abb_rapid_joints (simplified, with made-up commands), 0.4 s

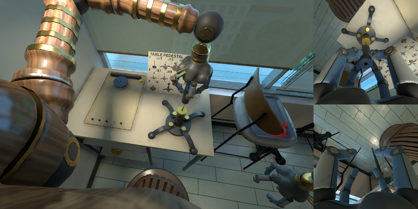R joints 107 88 -129 134 59 -65 -55, 304 -500 933, 0 0 -100, 0 100 0, 80, tips 0 -50 179, 50 0 179, 0 50 179, -50 0 179. L joints 29 104 -91 121 102 -82 11, 515 2 1227, -1 0 -100, -17 99 0, 32, tips 0 26 177, 25 0 178, 0 -25 177, -26 1 178. Torso joints 476. Base. Camera 102 19 1707, 52 17 -84, 31 -95 0
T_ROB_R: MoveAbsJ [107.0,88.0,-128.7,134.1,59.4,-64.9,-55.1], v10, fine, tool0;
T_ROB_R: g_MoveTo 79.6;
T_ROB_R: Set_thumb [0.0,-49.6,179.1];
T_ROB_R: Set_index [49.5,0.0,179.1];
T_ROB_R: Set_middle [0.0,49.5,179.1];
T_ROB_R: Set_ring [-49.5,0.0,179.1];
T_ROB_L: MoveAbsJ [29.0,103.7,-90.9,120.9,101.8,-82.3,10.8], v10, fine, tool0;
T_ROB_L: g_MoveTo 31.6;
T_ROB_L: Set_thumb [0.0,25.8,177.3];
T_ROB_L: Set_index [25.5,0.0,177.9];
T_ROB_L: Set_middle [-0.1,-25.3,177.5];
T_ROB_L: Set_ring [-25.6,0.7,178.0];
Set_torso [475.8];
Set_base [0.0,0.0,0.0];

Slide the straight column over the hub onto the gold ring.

T_ROB_R: MoveAbsJ [107.0,88.0,-128.7,134.2,59.4,-64.9,-55.1], v10, fine, tool0;
T_ROB_R: g_MoveTo 79.4;
T_ROB_R: Set_index [49.6,0.0,179.2];
T_ROB_R: Set_middle [0.0,49.6,179.2];
T_ROB_R: Set_ring [-49.6,0.0,179.2];
T_ROB_L: MoveAbsJ [28.0,99.5,-97.1,121.7,94.8,-79.0,12.3], v200, fine, tool0;
T_ROB_L: g_MoveTo 16.7;
T_ROB_L: Set_thumb [0.0,8.9,167.6];
T_ROB_L: Set_index [-1.2,0.0,162.2];
T_ROB_L: Set_middle [0.2,-2.3,165.2];
T_ROB_L: Set_ring [0.5,3.4,163.0];
Set_base [-0.1,0.1,0.0];
